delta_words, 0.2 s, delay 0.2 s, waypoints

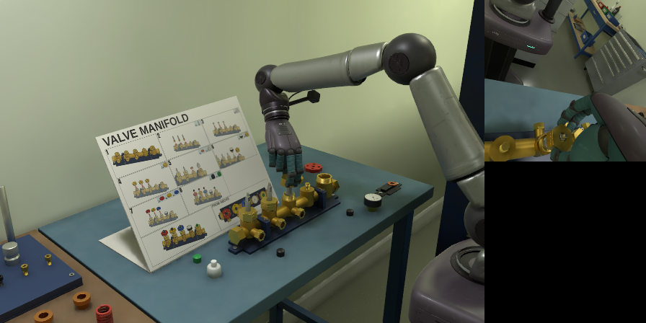R 104 512 1126, 0 100 -1, 23 0 -97, 29, tips 15 23 124, 24 68 125, 6 67 125, -10 43 56, -22 42 51. Base. Camera 632, 0 38 92, 100 1 0

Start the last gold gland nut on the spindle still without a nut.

R down 12 close 17t503531489i497485496m500485494r500500500l501500500 B500500500
